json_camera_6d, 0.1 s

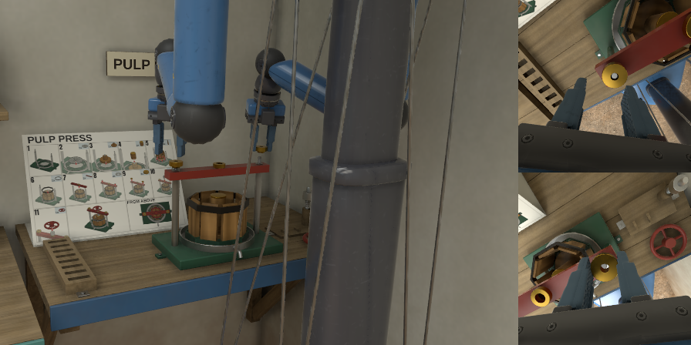R 6 -72 1441, -10 88 46, 98 1 20, 32. L -214 -54 1304, -6 96 26, 98 11 -19, 46. Base. Camera 1270, 5 -97 -23
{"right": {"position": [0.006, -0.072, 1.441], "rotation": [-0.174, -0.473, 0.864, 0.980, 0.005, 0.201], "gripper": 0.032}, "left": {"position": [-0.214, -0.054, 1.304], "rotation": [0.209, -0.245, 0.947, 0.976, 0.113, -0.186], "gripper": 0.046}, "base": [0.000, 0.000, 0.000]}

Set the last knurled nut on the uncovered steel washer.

{"right": {"position": [0.003, -0.068, 1.436], "rotation": [-0.238, -0.475, 0.847, 0.965, -0.013, 0.263], "gripper": 0.000}, "left": {"position": [-0.202, -0.049, 1.316], "rotation": [-0.034, -0.239, 0.970, 0.998, 0.043, 0.045], "gripper": 0.046}, "base": [0.000, 0.000, 0.000]}
